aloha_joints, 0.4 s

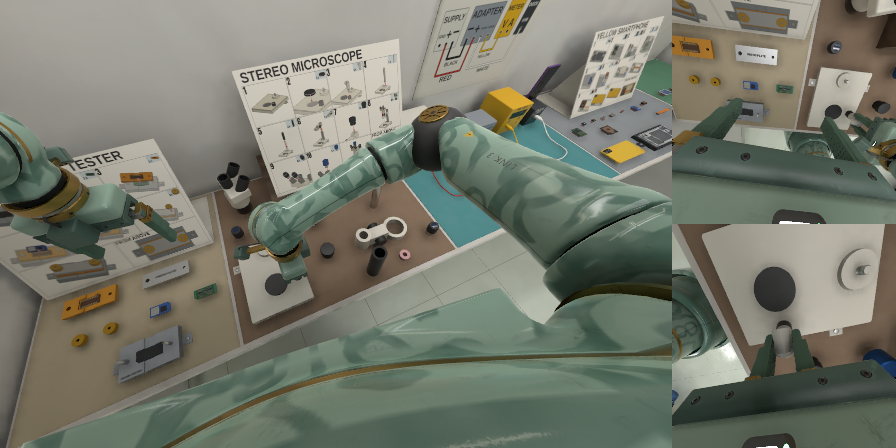R joints 84 6 -111 100 96 -83 26, 349 25 68, 0 1 -100, 99 13 0, 23. L joints 96 63 -91 123 123 -108 94, 406 276 247, 2 0 -100, 1 -100 0, 110. Torso joints 335. Base. Camera 133 -19 604, 50 -15 -85, -28 -96 0
[1.681, 1.108, -1.582, 2.140, 2.138, -1.878, 1.640, 1.00, 1.458, 0.105, -1.939, 1.742, 1.675, -1.451, 0.449, 0.21, 0.335, 0.000, 0.000, 0.000]

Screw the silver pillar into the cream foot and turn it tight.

[1.680, 1.108, -1.582, 2.140, 2.137, -1.877, 1.639, 1.00, 1.456, 0.103, -1.939, 1.738, 1.675, -1.451, 0.448, 0.34, 0.335, 0.000, 0.000, 0.000]
